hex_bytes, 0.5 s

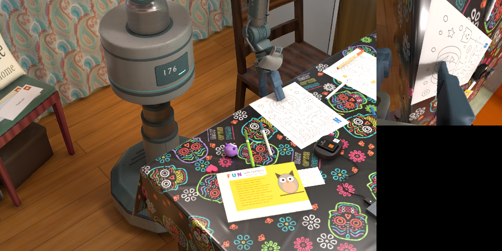R 253 1217 1441, 31 82 -49, 44 -58 -69, 90. Camera 1228, -4 68 73, 100 6 0

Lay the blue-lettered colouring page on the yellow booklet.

80F60969A5EF7FB8019F9
